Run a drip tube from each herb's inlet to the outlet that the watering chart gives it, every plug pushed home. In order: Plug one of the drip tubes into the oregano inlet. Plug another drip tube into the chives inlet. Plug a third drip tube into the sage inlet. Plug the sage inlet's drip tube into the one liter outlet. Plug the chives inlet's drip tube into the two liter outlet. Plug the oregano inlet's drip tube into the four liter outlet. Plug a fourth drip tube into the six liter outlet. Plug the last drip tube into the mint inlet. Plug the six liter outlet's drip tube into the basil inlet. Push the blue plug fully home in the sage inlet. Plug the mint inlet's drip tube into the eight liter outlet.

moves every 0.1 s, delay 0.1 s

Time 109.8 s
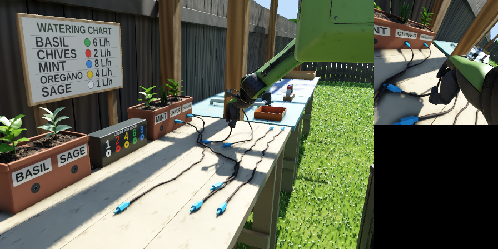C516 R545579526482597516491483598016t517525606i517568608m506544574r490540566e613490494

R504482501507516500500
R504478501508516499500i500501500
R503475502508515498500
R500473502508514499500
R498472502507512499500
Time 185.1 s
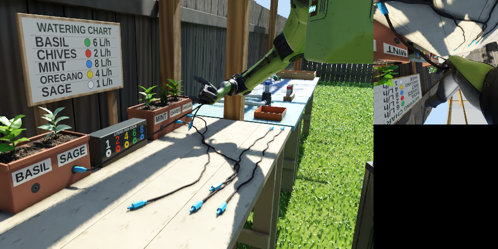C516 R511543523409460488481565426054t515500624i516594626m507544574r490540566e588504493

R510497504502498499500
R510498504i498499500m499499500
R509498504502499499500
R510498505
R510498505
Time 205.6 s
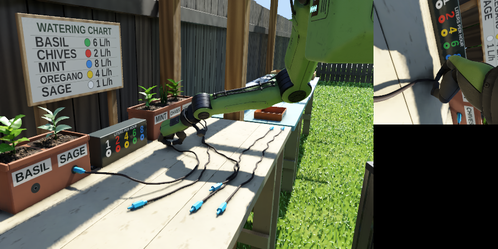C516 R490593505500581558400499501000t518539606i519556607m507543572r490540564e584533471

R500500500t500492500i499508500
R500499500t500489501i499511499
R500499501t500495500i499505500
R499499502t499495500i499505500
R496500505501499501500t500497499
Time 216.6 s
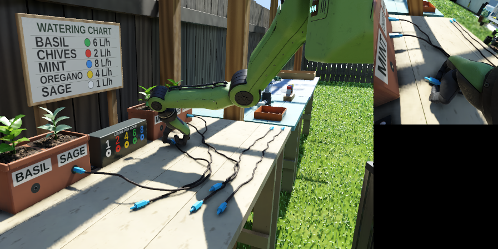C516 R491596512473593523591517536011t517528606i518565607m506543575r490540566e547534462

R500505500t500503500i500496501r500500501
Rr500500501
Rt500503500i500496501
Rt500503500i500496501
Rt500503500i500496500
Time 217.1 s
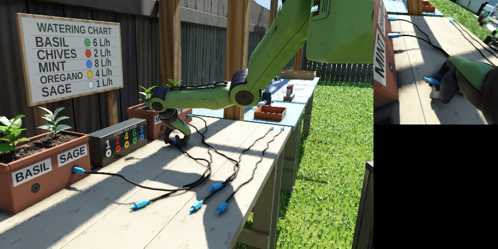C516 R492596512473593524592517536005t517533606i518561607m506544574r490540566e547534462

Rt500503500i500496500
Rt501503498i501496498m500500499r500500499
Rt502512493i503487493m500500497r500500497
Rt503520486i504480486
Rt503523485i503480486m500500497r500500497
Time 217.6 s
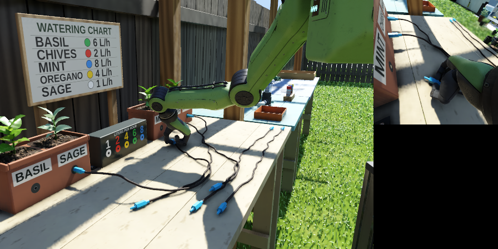C516 R491596512473593523591517536002t518534606i522558606m506544572r490540564e547534462

R499497497500499500500t503524484i501479487m500500497r500500497
R500488492500497499500i503479486m500500497r500500497
R498477483500494499500t503522485i504480487m500500497r500500497
R496469473499490499500t502518489i503483490m500500497r500501497
R492470463497486499500t501513492i502487493m500500497r500501497
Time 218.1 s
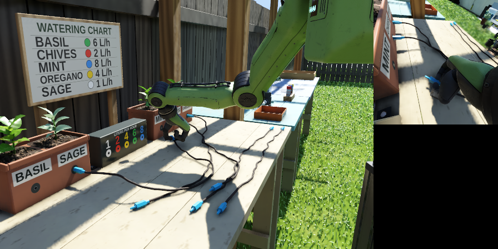C516 R490590507473594522589516542000t518536606i519558607m506544568r490540560e549535462

R487476457495483501500t502514491i503487492m500500497r500501497
R482483455493483502500t502517489i502484490m500500497
R480489454493483503500t503519487i502482488r500501498
R478492454492483504500t503521486i505481487m500501498
R478496454492483505500i504481487r500502499
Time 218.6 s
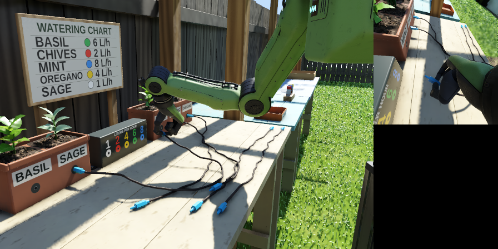C516 R482579484465594503572524565000t518536606i518557607m506544563r490542556e553540457

R476498455492483506500t502518488i504483489
R475501455492483506500t502514492i503487492m500501499r500501499
R474505456492484506500t501510495i502490495
R474509458493485506500t501510494
R475512466494488506500m500499500r500500501
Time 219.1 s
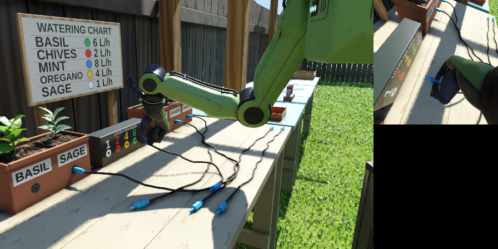C516 R469580460459589479547541578001t518535606i519558607m506546562r490544554e549544445

R477515478496492504500t501513492i502488493m500499501
R483513489497495502500t502516491i503486491
R492507495t502518489i503483489
Ri504484490
Rt501513493i502488493m500500499r500500499
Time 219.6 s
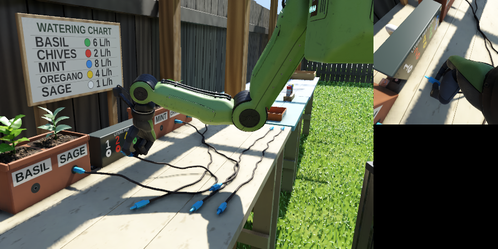C516 R461585452458585469536547581001t518535606i518557607m506545563r490544555e545545438

Rt501510494i502490494
hold
Rt502511494r500500501
hold
hold
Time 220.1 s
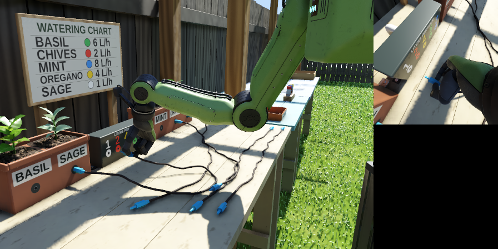C516 R461585452457585469536547581001t518535606i519557607m506545562r490544555e545545437

R498501502500500496500
R494503504499499493500
R488505507499499492500
R484506509499499494500
R484504509499499497500
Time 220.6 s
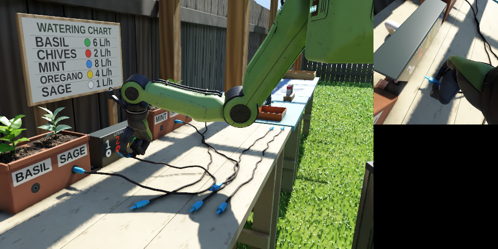C516 R458587454466588467539545580001t518535606i519557607m506545562r490544556e539543438

R488502507t502514492i503488493m500500501
R494500504500500499500t502513493i502489494
Rt502511494i502491495
hold
Rt501511494
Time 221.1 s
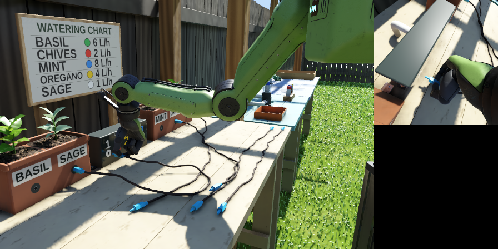C516 R454587456468589466540545580001t518535606i519557607m506545563r490544556e532539439

R500500500
R496500502501498501500
R492500504501496501500
R492500504
R493500503500499500500
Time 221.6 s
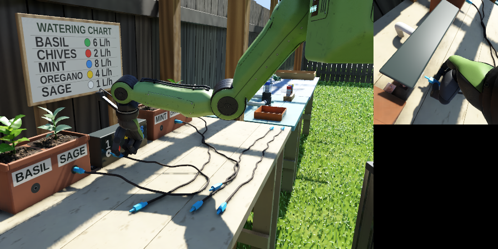C516 R452588457468588466536545582001t518535606i519557607m506545563r490544556e531538439

R494500502
R495500502
R496499502
R496499502t502512494i502489494
R495499502t502515492i502487492
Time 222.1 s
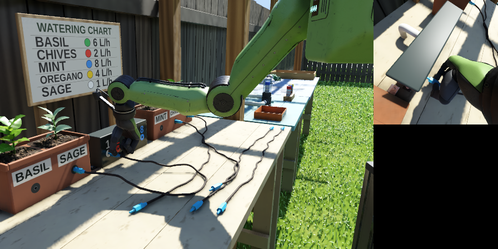C516 R450588458469588465536545582001t517535606i519558607m506545563r490544556e529536439

Rt503517490i502484490
R495498501t504519488i502482488
R496499501t504521486i502480486
Rt505523484i504478484
hold
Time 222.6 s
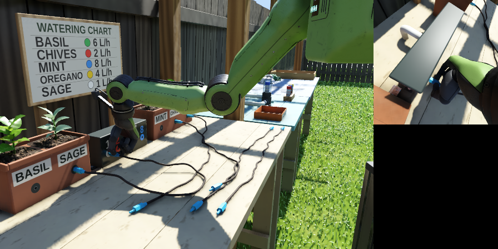C516 R449588459468588465536545582001t516535606i519558608m506545563r490544556e528535439

hold
Rt503513493i502488493
R499501500t500500499i500499500
Rt500498500i500501500
Rt500497500i500503500
Rt500496501i500504500
R501500499500501500500t501496501i500504500
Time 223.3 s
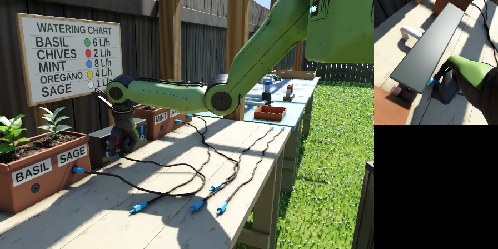C516 R448588459468588466536545582004t516533606i518559608m506545563r490544556e528535439

R503501497500502502500t501498500
R506502495501503504500t501505500i500495500m500499512r500496510
R508502494501504505500i500495500
R508501494500505505500i500495500r500498508
R505501496500503503500t500499499i500499499
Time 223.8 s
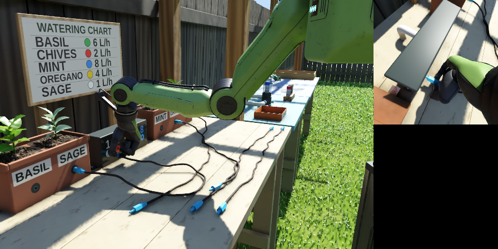C516 R450588458463587467537546581003t517533607i518559608m507543572r490540563e532538439

Rt501502498i501497498m500500498r500501499
R498500500t501504497i501495497m500500497r500500497
R497500501t501505497i501494497m500500497r500500497
Rt501505498i501494498m500500497r500500497
Rm500500497r500500497
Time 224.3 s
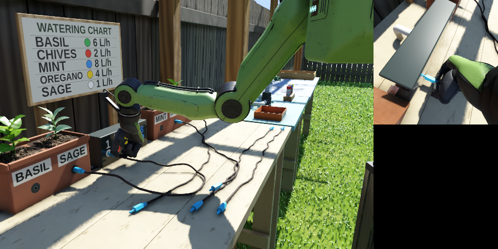C516 R451589457460586468538547580000t518536605i519556607m507544572r490540564e534540438

Rt501505498m500500497r500500497
Ri501494497m500500497r500501497
R498499501t501506498m500500497r500501497
R497498502m500500497r500501497
R496498504m500500497r500501498
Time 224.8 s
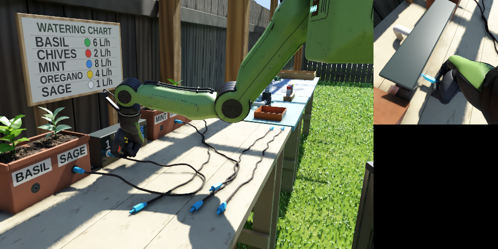C516 R451588457460586469538547580000t517537605i519555607m507544567r490541558e534540438

R495498504
R493498503m500501498r500501499
R491497503
R489497504
R488498505
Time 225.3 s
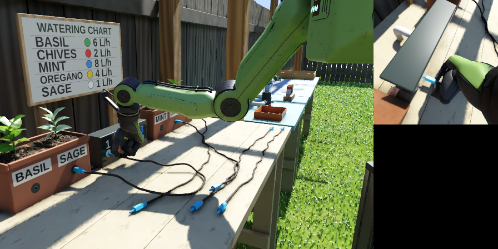C516 R451588458460586469539547580000t516537605i519556608m507545563r490543556e533539439

R488498505
hold
hold
R488496504
R488496503
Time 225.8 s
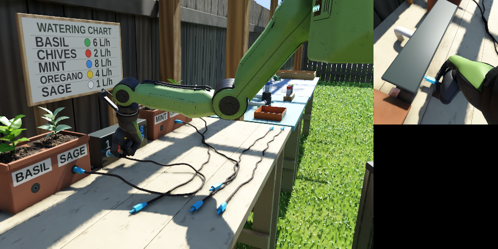C516 R450588458460586469539547579000t514537605i519556608m507545563r490543556e532538439

R488495502
R487495502
R487495502
R490496501
hold
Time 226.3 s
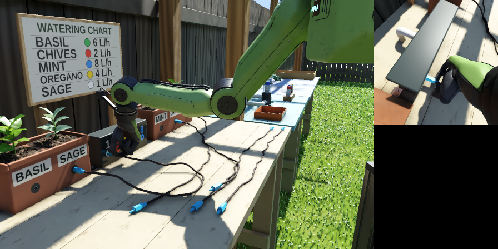C516 R449588458460586468539547579000t515537605i518557608m507545563r490543556e531538439

hold
R495498501500500501500
R499500501t503502499i501496498m500499502r500499502
R499500501500500500500t502495500i500504499m500499506r500498506
Rt501491502i499509500m500498508r500497507
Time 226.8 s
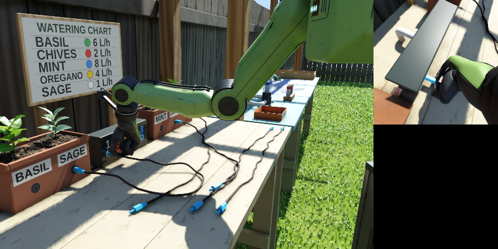C516 R449588458459586469539547579000t516537606i519557608m507544564r490542557e532538439

Rt501490502i499510500m500499508r500498507
R501498500500499500500t500496500i499505500m500500506r500500505
R507491499502496501500t500497499i499503500
R513482497503492501500i500501500
R518477495505488502500t500499500
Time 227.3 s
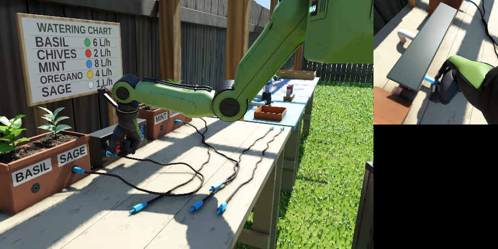C516 R450585458460586469536546581013t517528606i517567608m507543574r490540566e533539439

R520475493506485503500
R520477492506484504500
R517480492507483504500
R515484491507482504500
R514486490507482504500
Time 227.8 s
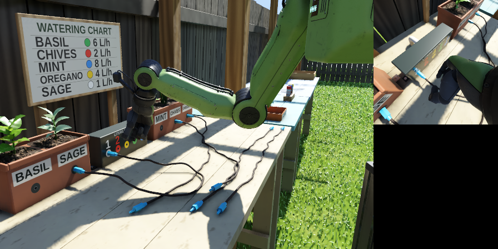C516 R461573454464587468508537592013t518527606i518567608m507543574r490540566e546544442

R514488490507483504500
R514489490507483504500
R513491489507482504500
R512492488507482504500
R512494488507483503500
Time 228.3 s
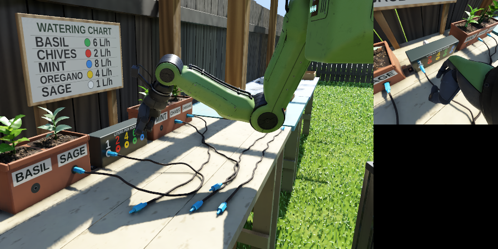C516 R468567449468589469475524594013t518527606i518567608m507543574r490540566e558548443

R512495487508483503500
R512496486508482504500
R512498485508482504500
R512500484507483504500
R511503483507483504500
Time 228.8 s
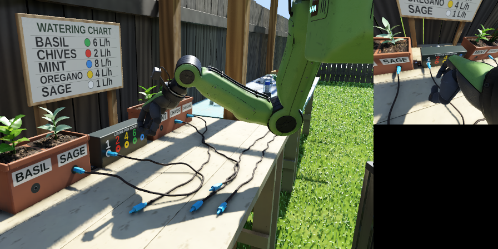C516 R474565443471591472448510585013t518527606i518567608m507543574r490540566e569549442

R511506482507483504500
R510510482506484503500
R508514484505487503500
R505515488504490503500
R503511494
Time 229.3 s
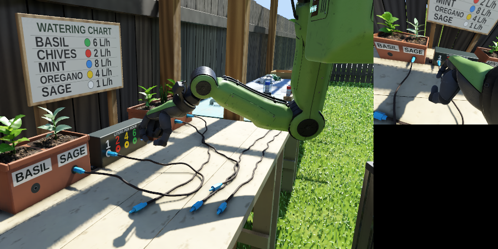C516 R480570435473593475425496566013t518527606i518567608m507543574r490540566e581551437

hold
R500500499500500500500
hold
hold
hold
B496500493
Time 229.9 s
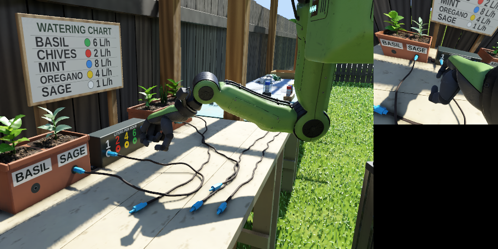C516 R480572433473593475423494563013t518527606i518567608m507543574r490540566e583551435

B490500481
B483500467
R503499501 B477501456
B472501445
B467502438
